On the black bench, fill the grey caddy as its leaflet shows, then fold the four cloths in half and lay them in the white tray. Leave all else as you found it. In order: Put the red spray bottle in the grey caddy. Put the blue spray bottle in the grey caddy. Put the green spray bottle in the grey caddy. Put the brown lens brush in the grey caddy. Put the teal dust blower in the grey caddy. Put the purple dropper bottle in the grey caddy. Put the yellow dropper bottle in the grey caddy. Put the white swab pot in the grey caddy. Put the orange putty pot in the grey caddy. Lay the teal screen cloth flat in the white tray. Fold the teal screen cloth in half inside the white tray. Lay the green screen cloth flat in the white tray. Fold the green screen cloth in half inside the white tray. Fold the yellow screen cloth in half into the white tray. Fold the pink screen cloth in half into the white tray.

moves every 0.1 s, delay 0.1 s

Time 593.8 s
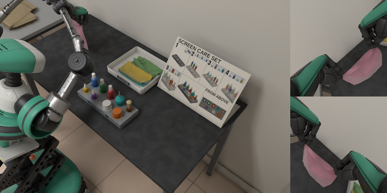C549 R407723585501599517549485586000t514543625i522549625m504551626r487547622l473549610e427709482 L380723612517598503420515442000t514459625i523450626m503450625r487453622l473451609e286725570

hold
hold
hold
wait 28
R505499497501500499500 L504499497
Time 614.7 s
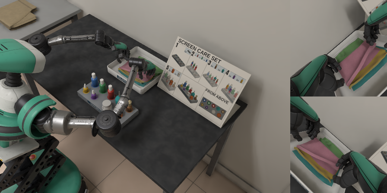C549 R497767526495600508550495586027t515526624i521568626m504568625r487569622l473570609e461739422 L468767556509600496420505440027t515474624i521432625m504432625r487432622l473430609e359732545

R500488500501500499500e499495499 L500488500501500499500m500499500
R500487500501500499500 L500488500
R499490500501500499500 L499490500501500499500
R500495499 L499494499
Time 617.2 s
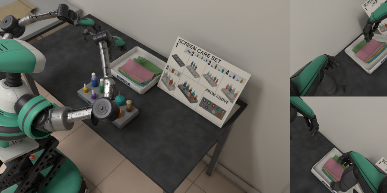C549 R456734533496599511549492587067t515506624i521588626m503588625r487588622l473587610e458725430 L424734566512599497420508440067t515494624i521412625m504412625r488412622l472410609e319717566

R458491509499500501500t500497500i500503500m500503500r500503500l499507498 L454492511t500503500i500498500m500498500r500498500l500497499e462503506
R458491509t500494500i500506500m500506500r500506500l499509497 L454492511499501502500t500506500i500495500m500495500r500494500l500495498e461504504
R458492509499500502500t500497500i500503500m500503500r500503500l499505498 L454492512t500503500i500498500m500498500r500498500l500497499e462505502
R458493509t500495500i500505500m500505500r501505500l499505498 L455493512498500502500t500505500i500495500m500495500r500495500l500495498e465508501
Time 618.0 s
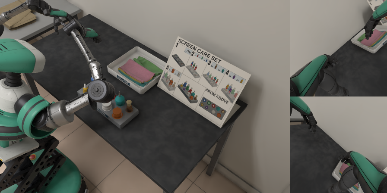C549 R422727541494599508549496587088t515495624i521599626m504598625r488599622l472598606e453714446 L387727575510599495420505440087t514504624i521402625m504402625r488402622l473403606e288722569

hold
hold
R500500500
hold
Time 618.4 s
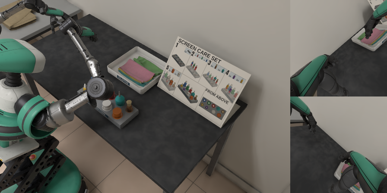C549 R419727541493599508549496587090t515494624i521599626m504599625r487600622l473598606e452713448 L383727576509599494420503440089t514505624i521401625m504401625r487400622l473404606e286723569

hold
hold
hold
hold
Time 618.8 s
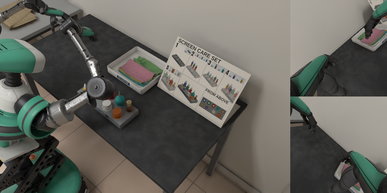C549 R419727541493599508549496587090t515494624i521599626m504599625r487600622l473598606e452713448 L383727576509599494420503440089t514505624i521401625m504401625r488400622l473404606e286723569

hold
hold
hold
hold
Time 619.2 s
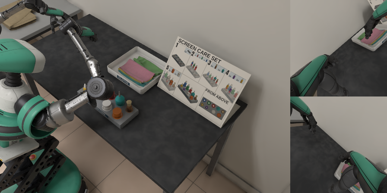C549 R419727541493599508549496587090t515494624i521599626m504599625r487600622l473598606e452713448 L383727576509599494420503440089t514505624i521401625m504401625r488400622l473404606e286723569

hold
hold
hold
hold
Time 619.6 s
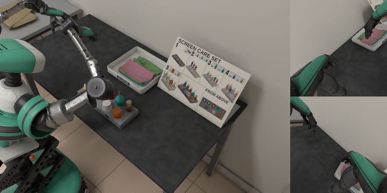C549 R419727541493599508549496587090t515494624i521599626m504599625r487600622l473598606e452713448 L383727576509599494420503440089t514505624i521401625m504401625r488400622l473404606e286723569

done
